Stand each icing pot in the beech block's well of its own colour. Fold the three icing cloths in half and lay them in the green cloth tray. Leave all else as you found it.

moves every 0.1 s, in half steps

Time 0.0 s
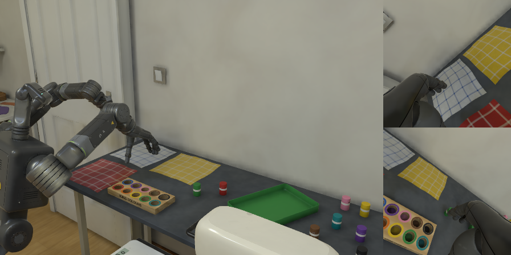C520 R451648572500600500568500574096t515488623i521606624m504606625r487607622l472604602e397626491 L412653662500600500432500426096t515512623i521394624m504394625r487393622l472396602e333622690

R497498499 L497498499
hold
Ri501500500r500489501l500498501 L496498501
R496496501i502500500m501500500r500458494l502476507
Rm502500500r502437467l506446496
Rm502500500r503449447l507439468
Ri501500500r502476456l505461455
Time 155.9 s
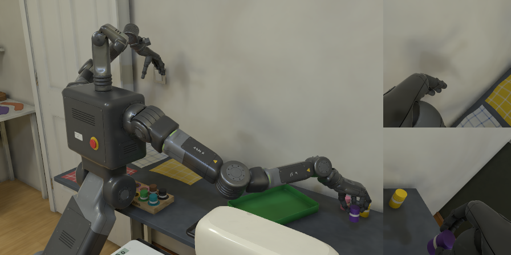C520 R639681533525597499597475496025t515525624i523563625m506566625r490542556l478542551e530640509 L455598690500600500425500434096t515512623i521394624m504394625r487393622l472396602e379596701

R461492577500466500500r499502499
R460494580500464500500
R460496580501464502500r500501500
R460496580501464502500
R460494580500466500500
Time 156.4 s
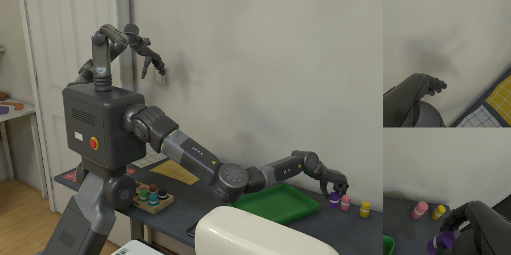C520 R630680553523597506594476525024t516525624i523563625m506566625r490543556l478542551e528641505 L455598690500600500425500434096t515512623i521394624m504394625r487393622l472396602e379596701

R460494580502466499500
R460496580502464499500
R460496580500464500500
R458494580500464500500
R460494580501466502500
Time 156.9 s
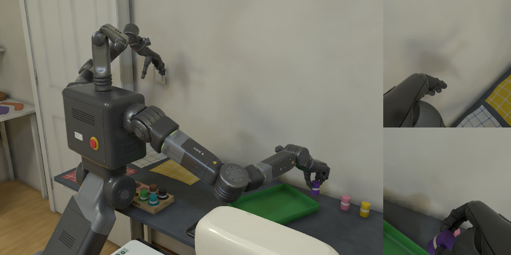C520 R618679577520597514579476556024t516525624i523563625m506566625r490543556l478542551e528642507 L455598690500600500425500434096t515512623i521394624m504394625r487393622l472396602e379596701

R460496580501466502500
R457496577502464499500
R450496564502464499500
R443496550500464500500t500517496
R435496533500464500500
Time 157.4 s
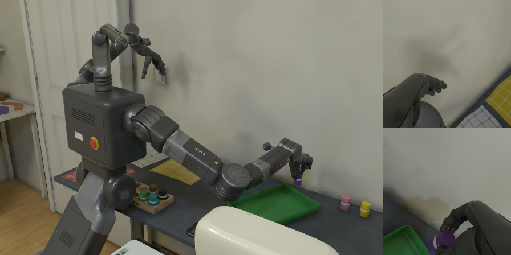C520 R607679593515597519559476577024t516525624i523563625m506566625r490543556l478542551e530644512 L455598691500600500425500434096t515512623i521394624m504394625r487393622l472396602e379596701

R428498523500464500500
R426496519501466502500
R426496519501466502500
R427496521500464500500
R427498521500464500500
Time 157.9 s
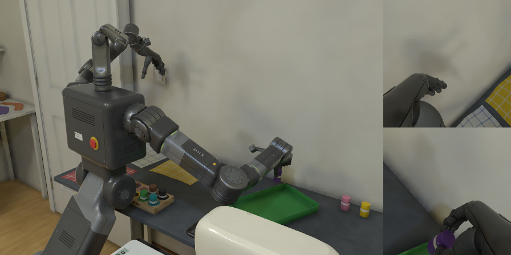C520 R586679600508597523528476593024t516525624i523563625m506566625r490543556l478542551e527644508 L455598690500600500425500434096t515512623i521394624m504394625r487393622l472396602e379596701

R427498521501466502500
R427498521501464502500
R427496521500464500500
R431496520500468500500
R457498511501480502500
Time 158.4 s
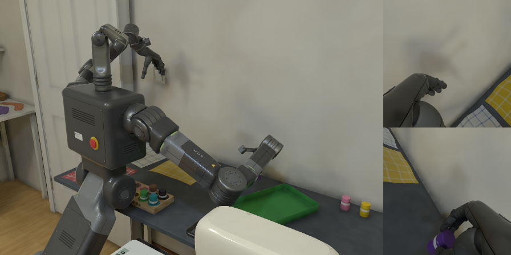C520 R567679605500597524498476597024t516525624i523563625m506566625r490543556l478542551e526646507 L455598691500600500425500434096t515512623i521394624m504394625r487393622l472396602e379596701

R484498503
hold
R500498500500500500500
R494498502500498500500t499517495
R469498509500486500500
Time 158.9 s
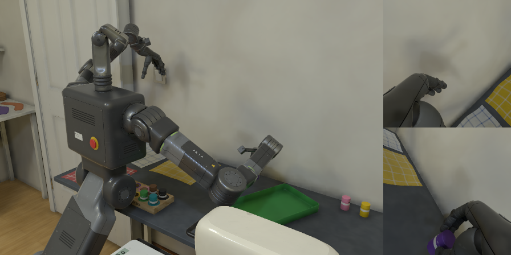C520 R566679605498597525495475597024t515525624i523563625m506566625r490543556l478542551e526646508 L455598690500600500425500434096t515512623i521394624m504394625r487393622l472396602e379596701

R440496517500472500500
R429496521500466500500
R425498522500464500500
R423498521500464500500
R420498520500464500500
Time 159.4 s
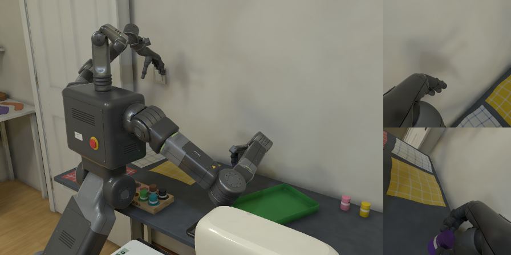C520 R546679611491597523465476590024t515525624i523563625m506566626r490543556l478542551e526649511 L455598691500600500425500434096t515512623i521394624m504394625r487393622l472396602e379596701

R412498516500466500500
R405498512500466500500e501506508
R400496510500466500500
R398496510501466502500
R398498510501466502500
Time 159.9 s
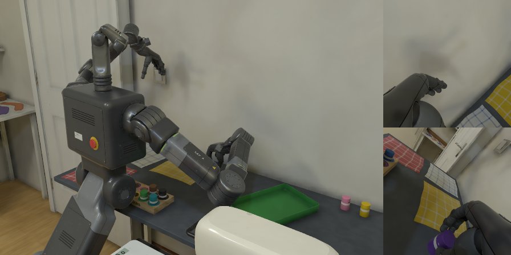C520 R520679614484597519438476575024t515525624i523563625m506566626r490543556l478542551e526652515 L455598691500600500425500434096t515512623i521394624m504394625r487393622l472396602e379596701

R398498510500466500500
R400496510500468500500
R398496510501466502500
R398498510501466502500
R400498510500466500500
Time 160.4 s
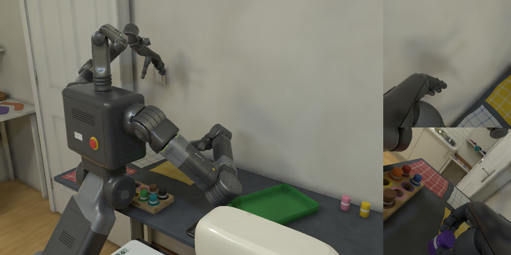C520 R492679616479597513418475552024t515525624i523563625m506566626r490543556l478542551e525658525 L454598691500600500425500434096t515512623i521394624m504394625r487393622l472396602e379596701

R400498510500466500500
R400498510500468500500t501517496m500490496
R398496510500466500500
R400496510500466500500
R399498508499468503500
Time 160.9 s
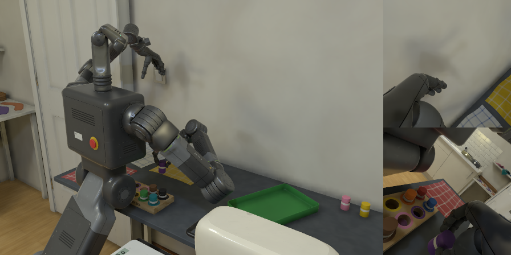C520 R465679619477597506406476524024t515525624i523563625m506566625r490543556l478542551e521666544 L454598691500600500425500434096t515512623i521394624m504394625r487393622l472396602e379596701

R402498505501468502500
R408498492501466502500
R416502477500466500500
R430510469500470500500
R446518468501476502500
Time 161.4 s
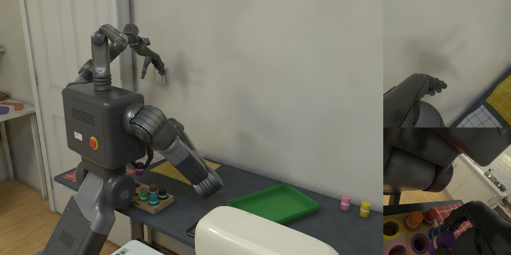C520 R443680615476597499403476495024t515525624i523563625m506566625r490543556l478542551e514671559 L454598691500600500425500434096t515512623i521394624m504394625r487393622l472396602e379596701

R466528476501486502500
R481534483500492500500
R493528492
R499520496
R501510497
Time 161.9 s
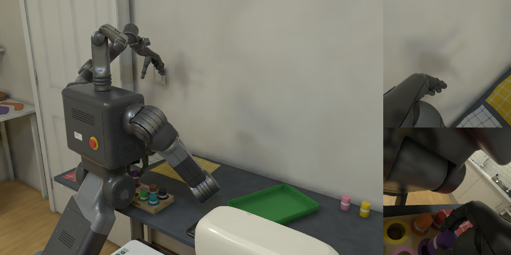C520 R439688612476597497404476490024t515525624i523563625m506566625r490543556l478542551e510673558 L454598691500600500425500434096t515512623i521394624m504394625r487393622l472396602e379596701

hold
hold
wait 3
R503500497
hold
hold
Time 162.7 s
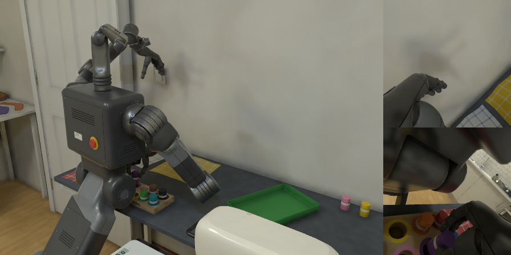C520 R439688611476597497404476490024t515525624i523563625m506566625r490543556l478542551e511673557 L454598691500600500425500434096t515512623i521394624m504394625r487393622l472396602e379596701

Rt502517495i499494498
hold
hold
R499500498501500497500
R499504496502500493500
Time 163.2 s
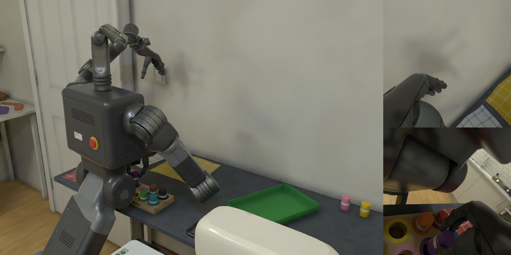C520 R439688611477597498403477490024t516525624i523563625m506566625r490543556l478542551e511673557 L454598691500600500425500434096t515512623i521394624m504394625r487393622l472396602e379596701

R498504494501500491500
R496504495502500493500
R497504497502500495500
R499504496501500496500
R501506496501500497500
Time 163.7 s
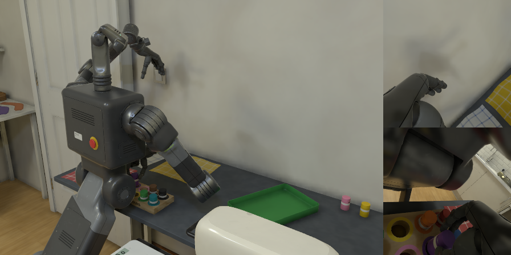C520 R438690611483599499402483490024t516525624i523563625m506566625r490543556l478542551e510673558 L454598691500600500425500434096t515512623i521394624m504394625r487393622l472396602e379596701

R501506497
R501508497
R500508500
R500508500
R499506498t500517495
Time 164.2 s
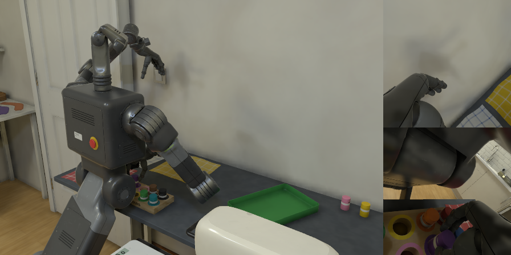C520 R438693611483598499402483490024t516525624i523563625m506566625r490543556l478542551e510674557 L454598691500600500425500434096t515512623i521394624m504394625r487393622l472396602e379596701

R501508497
R501508497
R501508497
R502508499
R502508499
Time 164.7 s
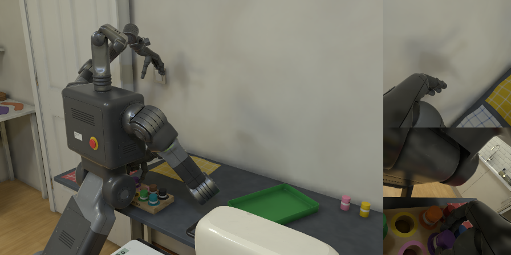C520 R439695611483599499402483490024t516525624i523563625m506566625r490543556l478542551e510674556 L454598691500600500425500434096t515512623i521394624m504394625r487393622l472396602e379596701

R499506498
R499506498
R499508498
R501498497
hold
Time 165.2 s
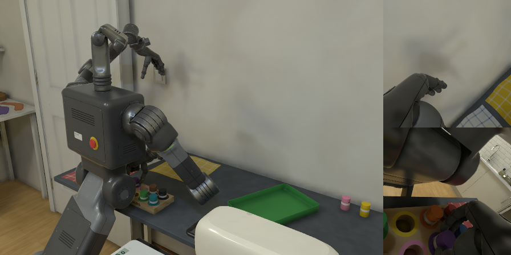C520 R439695611483599499402483490024t516525624i523563625m506565625r490543556l478542551e510674555 L454598691500600500425500434096t515512623i521394624m504394625r487393622l472396602e379596701

hold
Rt499517496i500495499
hold
hold
Rt499510498i499497499m500494498
Rt500502500i499500500m500499500
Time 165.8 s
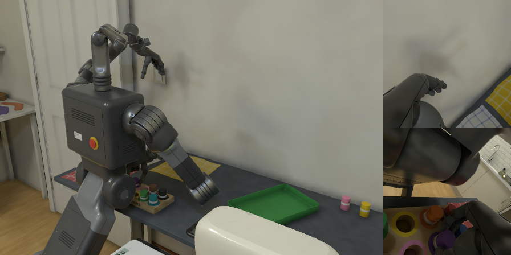C520 R439696611483599499402483490025t515524624i524563625m506566625r490543556l478542551e510674555 L454598691500600500425500434096t515512623i521394624m504394625r487393622l472396602e379596701

Rt500499500i500501500m500501500
Rt500499500i500502500m500501500
Rt500498500i500502500m500502500
Rt500498500i500503500m500502500
Rt500495500i500507500m500506500r500498502l500499502
Rt500497500m500505500r500498504l500499503
Rt500499500i500505500r500498507l501498506
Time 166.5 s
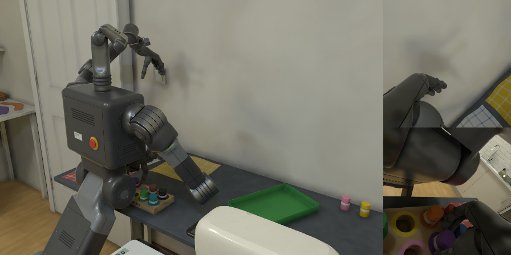C520 R439696611483599499402483490038t515519624i524572625m506573625r490541559l478541553e510674555 L454598691500600500425500434096t515512623i521394624m504394625r487393622l472396602e379596701

Rt500501500l501499504
Rr500500502l500500503
Rr500500502l500500502
Rr500500502
Rr500499503
Rr500500502l501500501
R500494500
